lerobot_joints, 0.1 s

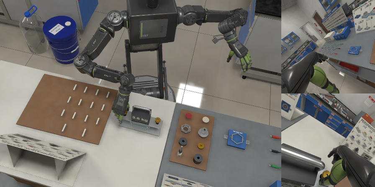R joints 68 42 -67 102 39 -95 84, 554 -223 103, 3 5 -100, 84 -54 0, 52, tips 13 -3 124, 15 84 125, 6 44 74, -10 40 66, -22 39 60. L joints 12 84 16 133 55 -95 63, 399 422 270, 22 13 -97, -83 -49 -26, 96, tips 15 12 123, 21 -106 124, 4 -106 125, -13 -107 122, -28 -104 102. Torso joints 423. Base. Camera 1349 -259 1510, -55 9 -83, 13 99 2
{"right_j1.pos": 67.9, "right_j2.pos": 42.1, "right_j3.pos": -66.8, "right_j4.pos": 102.4, "right_j5.pos": 38.8, "right_j6.pos": -94.6, "right_j7.pos": 84.1, "right_grip.pos": 54, "right_thumb_x.pos": 13.2, "right_thumb_y.pos": -3.0, "right_thumb_z.pos": 123.7, "right_index_x.pos": 15.4, "right_index_y.pos": 84.3, "right_index_z.pos": 124.9, "right_middle_x.pos": 6.1, "right_middle_y.pos": 43.7, "right_middle_z.pos": 74.2, "right_ring_x.pos": -9.7, "right_ring_y.pos": 39.9, "right_ring_z.pos": 65.9, "right_little_x.pos": -21.5, "right_little_y.pos": 38.7, "right_little_z.pos": 59.8, "left_j1.pos": 12.1, "left_j2.pos": 83.7, "left_j3.pos": 15.7, "left_j4.pos": 133.4, "left_j5.pos": 54.9, "left_j6.pos": -95.5, "left_j7.pos": 63.2, "left_grip.pos": 100, "left_thumb_x.pos": 15.0, "left_thumb_y.pos": 12.0, "left_thumb_z.pos": 123.1, "left_index_x.pos": 21.1, "left_index_y.pos": -105.7, "left_index_z.pos": 124.2, "left_middle_x.pos": 4.0, "left_middle_y.pos": -106.2, "left_middle_z.pos": 125.3, "left_ring_x.pos": -12.5, "left_ring_y.pos": -106.9, "left_ring_z.pos": 121.5, "left_little_x.pos": -28.1, "left_little_y.pos": -104.4, "left_little_z.pos": 102.2, "t1.pos": 423.4, "forward.pos": 0.0, "left.pos": 0.0, "turn_left.pos": 0.0}

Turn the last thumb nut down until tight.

{"right_j1.pos": 68.1, "right_j2.pos": 42.2, "right_j3.pos": -66.6, "right_j4.pos": 100.4, "right_j5.pos": 38.6, "right_j6.pos": -93.3, "right_j7.pos": 82.9, "right_grip.pos": 41, "right_thumb_x.pos": 19.2, "right_thumb_y.pos": 11.2, "right_thumb_z.pos": 124.7, "right_index_x.pos": 15.7, "right_index_y.pos": 84.7, "right_index_z.pos": 124.9, "right_middle_x.pos": 6.0, "right_middle_y.pos": 43.7, "right_middle_z.pos": 74.3, "right_ring_x.pos": -9.7, "right_ring_y.pos": 39.9, "right_ring_z.pos": 65.6, "right_little_x.pos": -21.3, "right_little_y.pos": 38.7, "right_little_z.pos": 59.9, "left_j1.pos": 12.2, "left_j2.pos": 84.0, "left_j3.pos": 15.5, "left_j4.pos": 133.5, "left_j5.pos": 55.0, "left_j6.pos": -95.4, "left_j7.pos": 63.5, "left_grip.pos": 100, "left_thumb_x.pos": 15.0, "left_thumb_y.pos": 11.9, "left_thumb_z.pos": 123.1, "left_index_x.pos": 21.1, "left_index_y.pos": -105.6, "left_index_z.pos": 124.2, "left_middle_x.pos": 4.0, "left_middle_y.pos": -106.2, "left_middle_z.pos": 125.3, "left_ring_x.pos": -12.6, "left_ring_y.pos": -106.9, "left_ring_z.pos": 121.5, "left_little_x.pos": -28.2, "left_little_y.pos": -104.3, "left_little_z.pos": 102.2, "t1.pos": 423.4, "forward.pos": 0.1, "left.pos": 0.1, "turn_left.pos": 0.0}
